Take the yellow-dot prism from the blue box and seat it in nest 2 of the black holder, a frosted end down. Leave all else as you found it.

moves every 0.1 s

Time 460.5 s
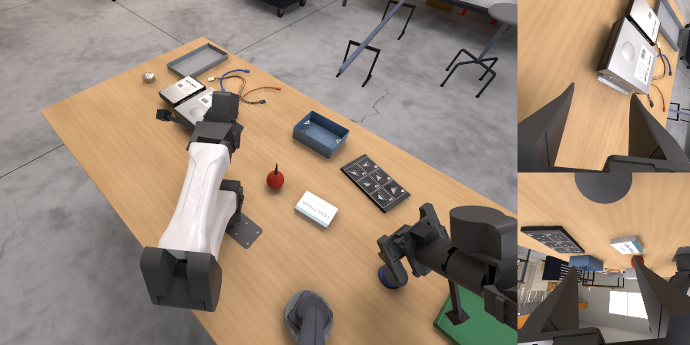C555 R574634300475572565418521446075 L455623376467567567543447573075

hold
R498501501497503504500 L504502500500499498500
R494503503491507511500 L510504500499498495500
R492502510485514519500 L527508505497501491500
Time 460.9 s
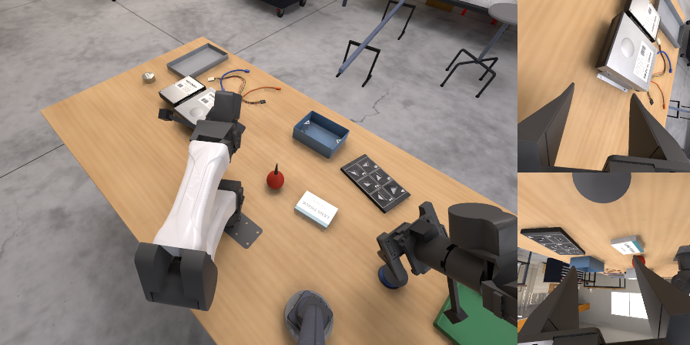C555 R574635301475572565417519447075 L456624377469567567544447573075

R491499518479521526500 L546510513495506488500
R491496525476526530500 L564512520494513485500
R492494530474529532500 L577512525494517483500
R492494532473530533500 L583510527494519482500
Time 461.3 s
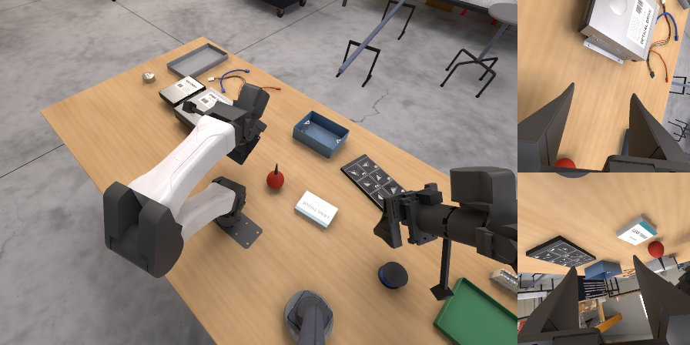C555 R573633310472577557407492465075 L472627381485575565549449571075

R493494531472531533500 L586509527493520482500
R492494530471531533500 L586509526491520482500
R492494530470532533489 L587510524489520484485
R492494530470533533500 L585513522487519486500
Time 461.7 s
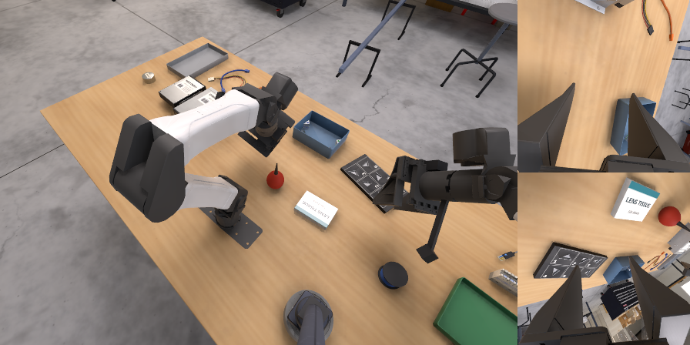C555 R574631324464580548409458502064 L499632390509583555557450565062

R493493529469533532488 L583515520485518488471
R494491530469533532500 L575518516480515493500
R495490533469534532489 L566522510475510498485
R495490534469534531500 L556524506470505505500
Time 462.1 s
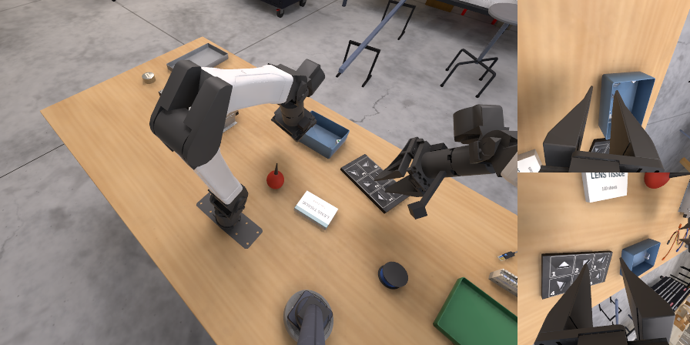C555 R574630336455580540430441540042 L521636397521590538564458564029

R495490535468534531500 L546526500467499512500
R496490536469533530500 L535523497468496516500
R496490536470532529500 L525519494471494517500
R498492530475526524500 L516515494478494514500
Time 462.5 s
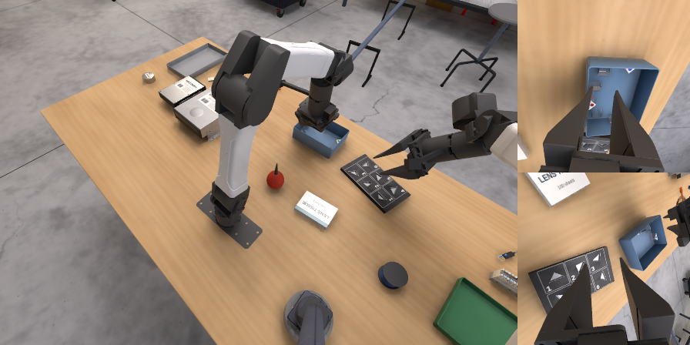C555 R575628349447577536461440570042 L536642401511598515567482572029

R499495522483518518500 L511511498
R500497513 L507507499490497506500
L504504499
R499498502496503504500
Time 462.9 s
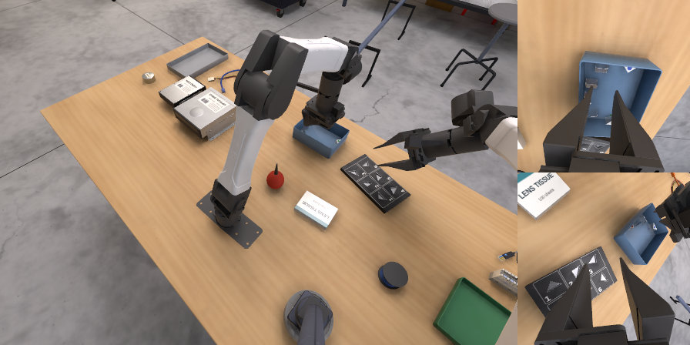C555 R575627354443574535476445580042 L539644402505600506566492575029

hold
hold
L500504500499499500500
L502507505500498498500
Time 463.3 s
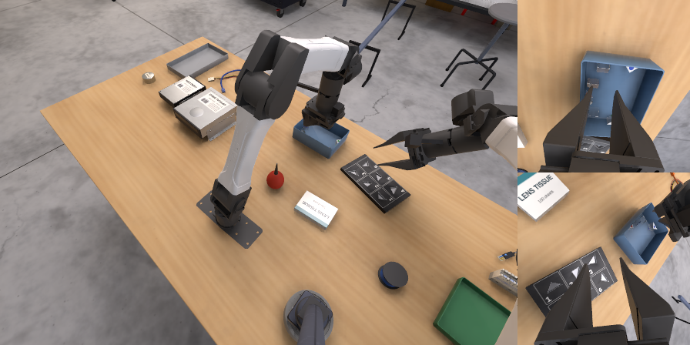C555 R575627354443574535477445580042 L539644402504600505565494575029

L500513508500497497500
L498519509500495497500
L496524509499494497500
L496526507499494497500
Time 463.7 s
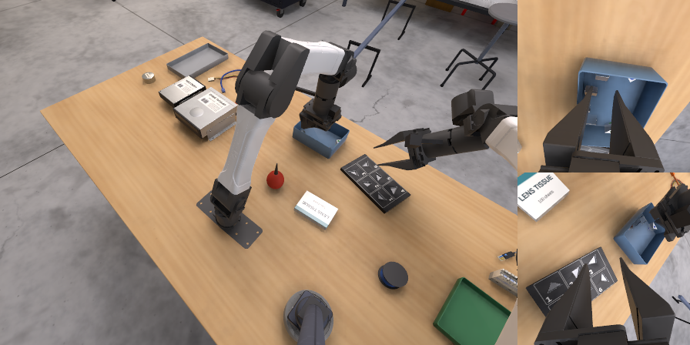C555 R575627354443575534477445580042 L537649404505600504563494578029

L498525506499495498500
L500523504
L502519504
L502516503500498498496
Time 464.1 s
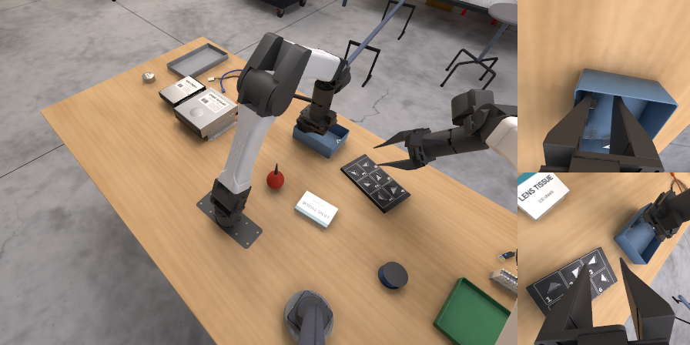C555 R575627354443575534477445580042 L536655405505600503560495579029

L502513502
L501511501500499499500
L501509499
L500507499499499500500
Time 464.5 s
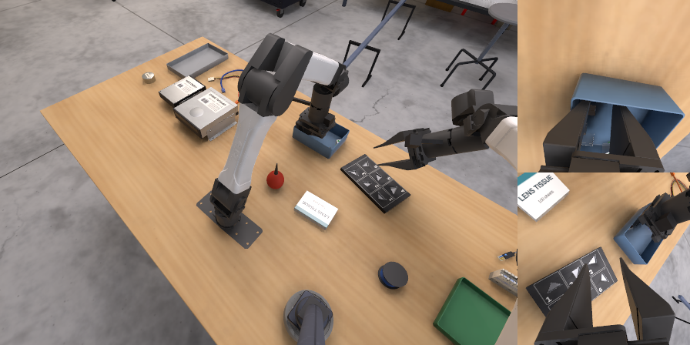C555 R575627354443574534477445580042 L536658405505600503560495580028

hold
L500503500499499500497
hold
L501501500500499499497
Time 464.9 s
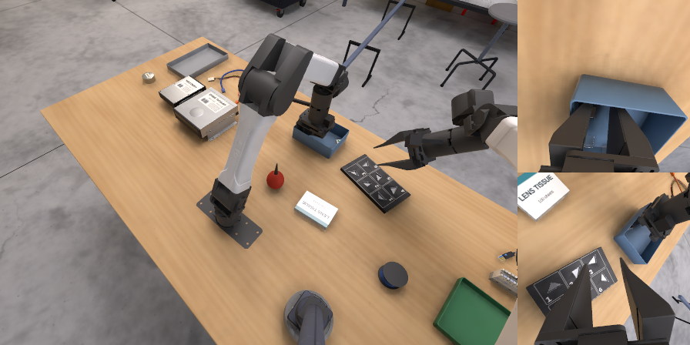C555 R575627354443574534477445580042 L536659405505600503560495580020

hold
L501501500500499499497
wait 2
L498493494497499501497
L496484490496499503500
L499468492497499503500
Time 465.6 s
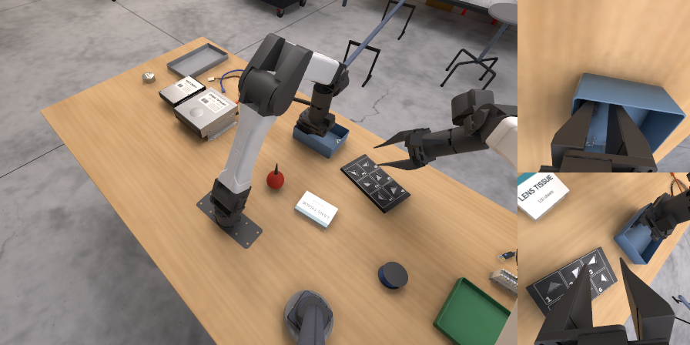C555 R575627354443574534477445580042 L536657404504600502560496580020

L503455495500500501500
L512450497509505498500
R499500499 L519453494518511495500
L524462482527518493500
